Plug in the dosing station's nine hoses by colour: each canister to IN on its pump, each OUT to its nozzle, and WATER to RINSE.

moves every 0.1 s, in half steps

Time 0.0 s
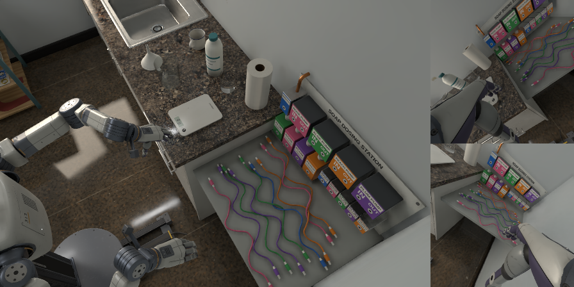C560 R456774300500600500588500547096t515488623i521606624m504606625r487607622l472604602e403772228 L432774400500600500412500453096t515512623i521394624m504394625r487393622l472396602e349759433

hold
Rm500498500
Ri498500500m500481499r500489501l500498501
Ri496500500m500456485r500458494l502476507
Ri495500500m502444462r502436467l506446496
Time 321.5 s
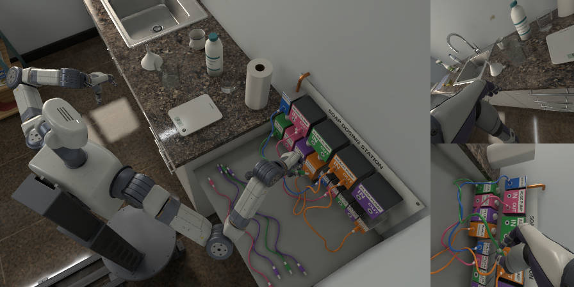C560 R567779377566574488517500599002t515535623i516560624m507545562r490543556l478542551e493796315 L368777473500600500454500411096t515512623i521394624m504394625r487393622l472396602e282757476

R521510578504440493500
R517520577503440494500
R514530574503440494500
R514538571501440493500
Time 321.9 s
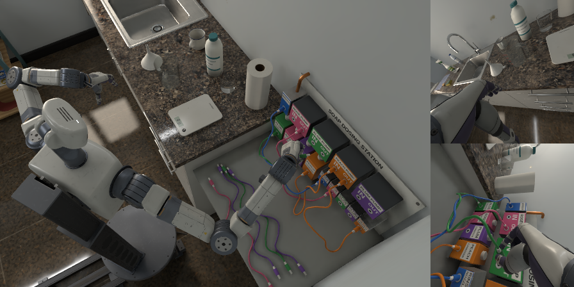C560 R571782394568571518475499597002t515535623i516560624m507545562r490543556l478542551e497791318 L368777473500600500454500411096t515512623i521394624m504394625r487393622l472396602e282757476

R522536563501450493500
R536524553501468496500
R536512535501484499500
R521504516
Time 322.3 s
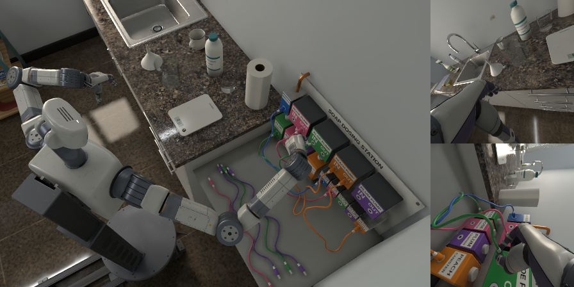C560 R577787405563569535451500587002t515535623i516560624m507545562r490543556l478542551e502784324 L368777473500600500454500411096t515512623i521394624m504394625r487393622l472396602e282757476

R504502504
Rt502513496i503486495
Rt501506498i502492497
Ri501492497
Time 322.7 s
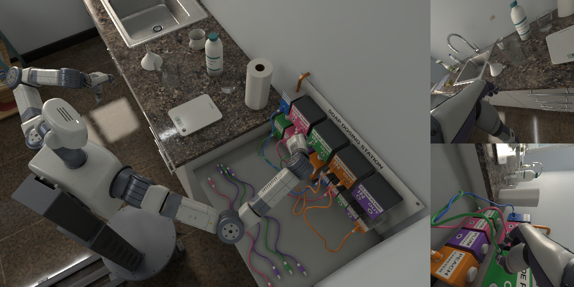C560 R578787406563569536451500587003t515535623i517560625m507545562r490543556l478542551e502784325 L368777473500600500454500411096t515512623i521394624m504394625r487393622l472396602e282757476

Rt501507498
hold
hold
R501502501495502509500
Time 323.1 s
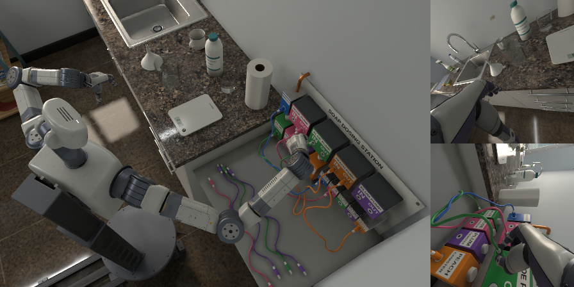C560 R578787406563569536451500587004t514534623i516560624m507545562r490543556l478542551e502784325 L368777473500600500454500411096t515512623i521394624m504394625r487393622l472396602e282757476

R504502504489504515500
R507500504492502512500t501509498i501492498
R507500504
R507500504
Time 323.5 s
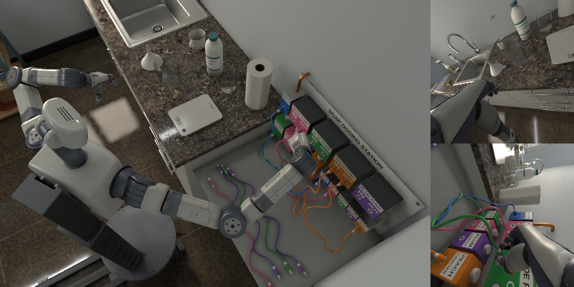C560 R579788407558575532452500588003t514534624i516560625m507545562r490543556l478542551e504781329 L368777473500600500454500411096t515512623i521394624m504394625r487393622l472396602e282757476

R509500505t502509497i502490497
hold
Rt501511497i502489497
Rt500514496i501487496
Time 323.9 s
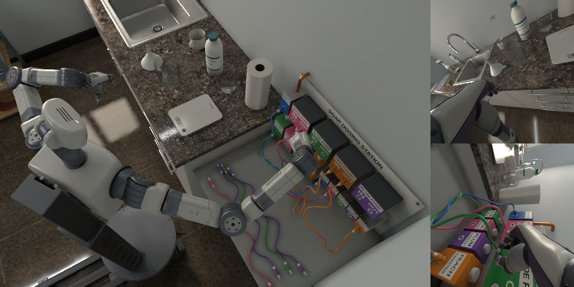C560 R580788407558575532452500588003t516534624i516560625m507545562r490543556l478542551e504781331 L368777473500600500454500411096t515512623i521394624m504394625r487393622l472396602e282757476

Rt501516494i502484494
Rt501519493i503482493
Rt501521492i504480492
Rt502523491i504477490
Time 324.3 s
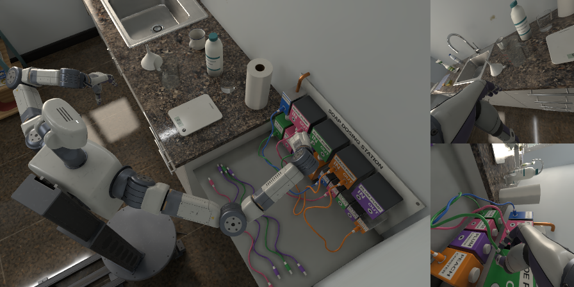C560 R580788407558575532452500588002t516535624i517560625m507545562r490543556l478542551e504781331 L368777473500600500454500411096t515512623i521394624m504394625r487393622l472396602e282757476

R499500499t501523491
R490500493i502478490
R488500492t502523491
Rt503516494i502484494
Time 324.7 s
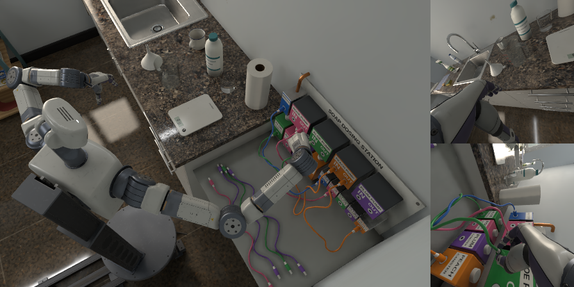C560 R578788406558575532452500588001t512536623i521559625m507545562r490543556l478542551e503781328 L368777473500600500454500411096t515512623i521394624m504394625r487393622l472396602e282757476

Rt505508498i496491497
Rt507507498
hold
hold
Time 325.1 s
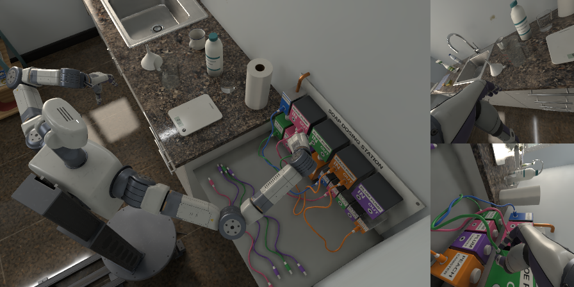C560 R578788406558575532452500588003t516534624i516560625m507545562r490543556l478542551e503781328 L368777473500600500454500411096t515512623i521394624m504394625r487393622l472396602e282757476

hold
hold
R503500500497500506500t500509497
R504500501493498510500
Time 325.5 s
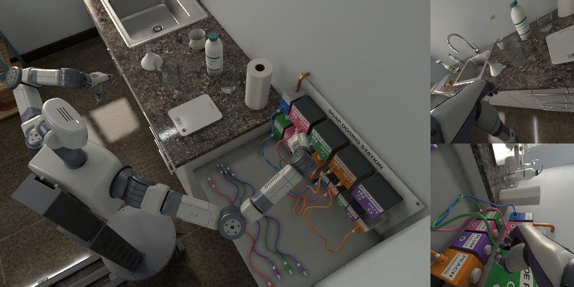C560 R578788406558575532452500588003t517534624i516560625m507545562r490543556l478542551e504781329 L368777473500600500454500411096t515512623i521394624m504394625r487393622l472396602e282757476

R504500501492498515500
R503500503494498513500
R504500504495498509500
R507498504
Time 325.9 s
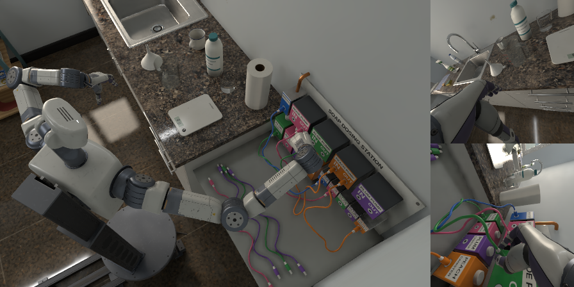C560 R579788406551581529451500587003t516534624i516560625m507545562r490543556l478542551e506779335 L368777473500600500454500411096t515512623i521394624m504394625r487393622l472396602e282757476

R509498505
R509500505
hold
hold
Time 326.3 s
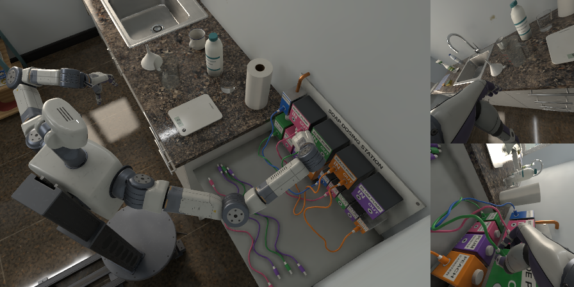C560 R580788407550582529450500587003t515534624i516560625m507545562r490543556l478542551e506778338 L368777473500600500454500411096t515512623i521394624m504394625r487393622l472396602e282757476

hold
R503498500
R504498501t501511497i501489496
R506498503
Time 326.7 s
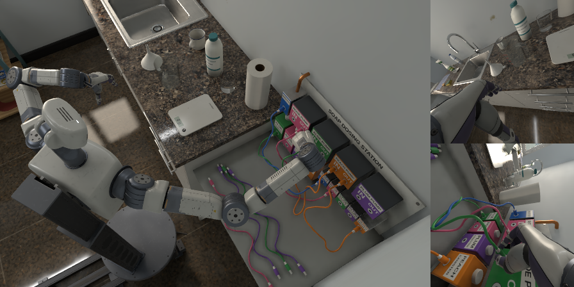C560 R580788407550582529450500587003t515534624i516560625m507545562r490543556l478542551e506778339 L368777473500600500454500411096t515512623i521394624m504394625r487393622l472396602e282757476

R507498504t501513496i502486495
R510498504t502517495i503484494
R512500505t501519493i503481492
R512502505t501522492i503479491
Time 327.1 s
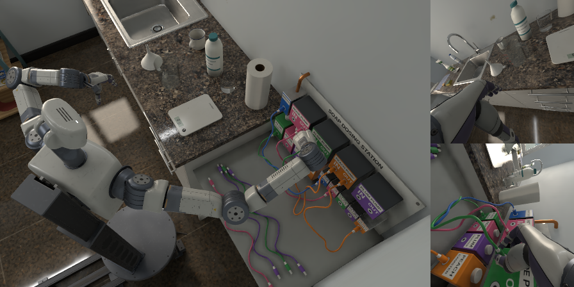C560 R581787407550582529450500587002t516535624i516560625m507545562r490543556l478542551e507777341 L367777473500600500454500411096t515512623i521394624m504394625r487393622l472396602e282757476

R512502505t501524490i504476489
R510502507t502525489i505475489
R509500505501502499500
R510502504
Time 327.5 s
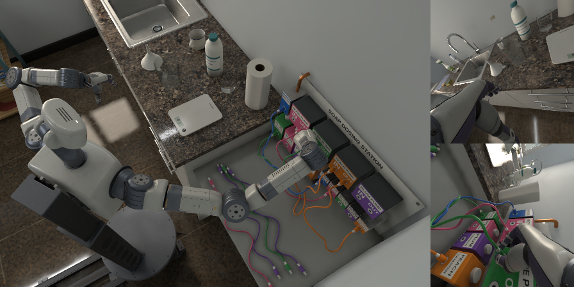C560 R582787408550582529450500587002t516535624i516559625m507545562r490543556l478542551e507777342 L367777473500600500454500411096t515512623i521394624m504394625r487393622l472396602e282757476

hold
hold
R503504503t500519493i503481492
R500504500t500506498i501493498
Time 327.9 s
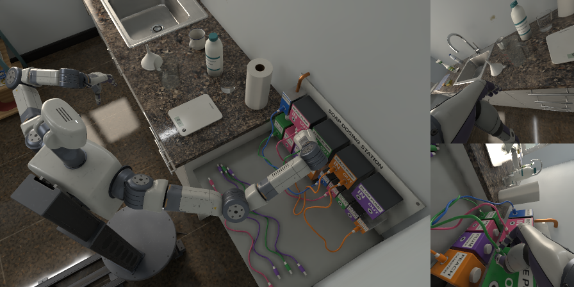C560 R582787408550582529450500587002t516535624i516560625m507545562r490543556l478542551e507777342 L367777473500600500454500411096t515512623i521394624m504394625r487393622l472396602e282757476

Rt500499500i500501500
R500500500501500499500t501497500i500503500
R496502496507502490500e493506456
R488506492512502481500
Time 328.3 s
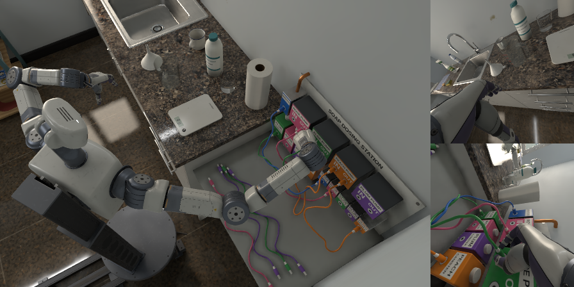C560 R582788408553580530451500587007t517532624i516562625m507545562r490543556l478542551e506778338 L368777473500600500454500411096t515512623i521394624m504394625r487393622l472396602e282757476

R482508490514500475500
R483504492514500475500
R484504494513500479500e479526449
R490504496509500487500t499498500m500499505r500498504l500499504e484530475
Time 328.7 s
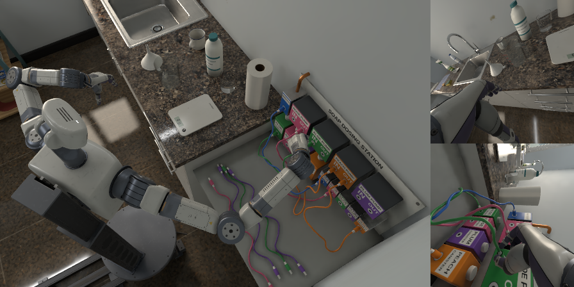C560 R579788406565567536452500587007t517532624i516563625m507545562r490543556l478542551e502781323 L368777473500600500454500411096t515512623i521394624m504394625r487393622l472396602e282757476

Rt499497500i500501500m500499504l500499503e493524496
Rt498497501m500499508r500498507l501498506
Rm499500505r500500504l500500503
Rr500500502l500500503
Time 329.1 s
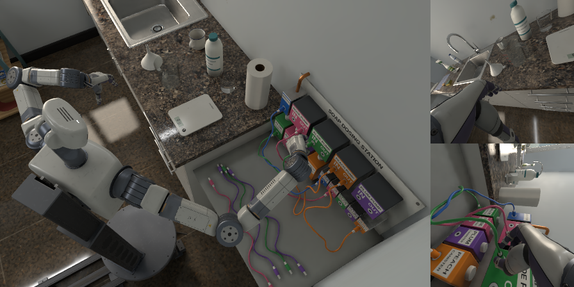C560 R579788406567564537451499587010t515529624i516564625m507544570r490541562l478540556e501784322 L368777473500600500454500411096t515512623i521394624m504394625r487393622l472396602e282757476

Rm500500502r500500502l500500502
Ri499500501m500500502r500500502
Rt500506500i500497501m500500504r500499503l501499502
R500500497499498499500i500496500
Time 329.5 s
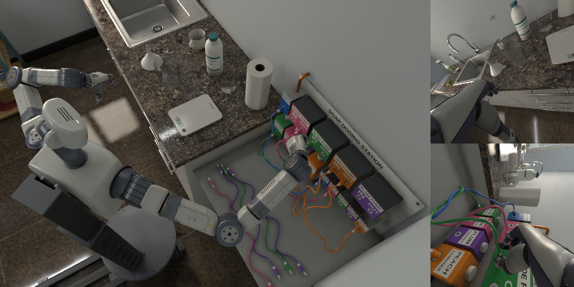C560 R578788406567564537451500587007t515531625i515563626m506544573r490541565l478539559e501784322 L368777473500600500454500411096t515512623i521394624m504394625r487393622l472396602e282757476

Rt500506500i501493500m500500502r500499502
Rt500506500i501494500r500500501
Rt500505500i501495500
Rt500505500i501494500
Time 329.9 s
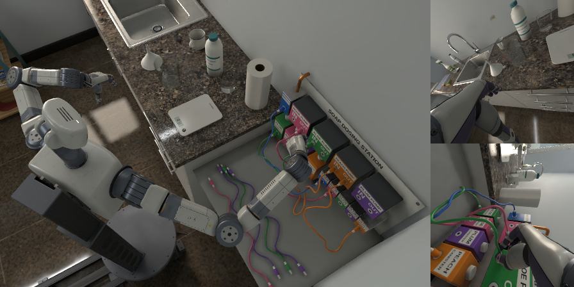C560 R578788406567564538451500587000t515537625i516558626m506544574r490540566l479539559e501784322 L368777473500600500454500411096t515512623i521394624m504394625r487393622l472396602e282757476

Rt500502499i500497499
Rt500509497i501489497m500500499r500500499l500500499
Rt501516495i502483494m500500497r500500497l500500497
R501500501t502519494i503480493l501500497
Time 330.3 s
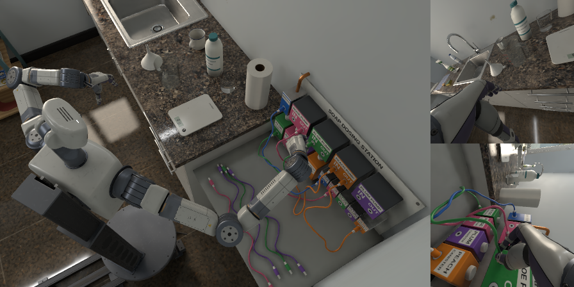C560 R578788406567564538451500587000t515538625i516556626m506544573r490540564l479539557e501784322 L368777473500600500454500411096t515512623i521394624m504394625r487393622l472396602e282757476

R504500501t502520493i504480492m500500497r500500497
R510502504t502521492m500500497r500500497l501501498
R516502506i504480492m500500497l500500498
R519504509m500500497r500500497l500500498
